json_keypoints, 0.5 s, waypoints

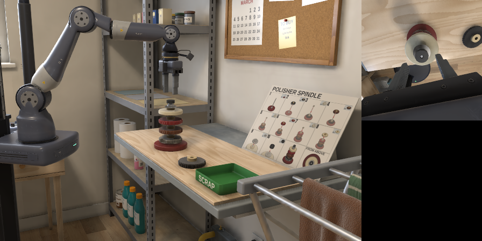R 579 157 1090, -1 0 -100, 73 -68 0, 60. Base. Camera 950 -1282 1277, -22 95 -21, 98 22 0
{"arm": {"points": [580.0, 157.6, 1209.6, 550.1, 184.5, 1089.7, 608.3, 129.9, 1089.5]}, "base": [0.0, 0.0, 0.000]}

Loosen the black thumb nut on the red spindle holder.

{"arm": {"points": [579.9, 157.9, 1168.9, 546.3, 180.2, 1049.0, 611.4, 134.0, 1048.7]}}
